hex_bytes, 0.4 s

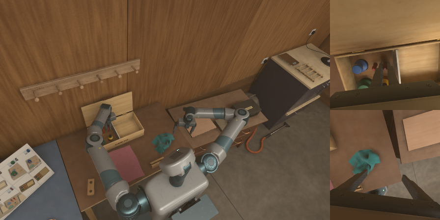R 341 1377 900, 0 100 0, 100 0 8, 128. L -251 1468 938, 0 100 0, 85 0 52, 15. Base. Camera 1537, 11 77 62, 99 -14 0

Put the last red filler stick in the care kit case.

8008008008008008000007F980A860800800800EE4800800800
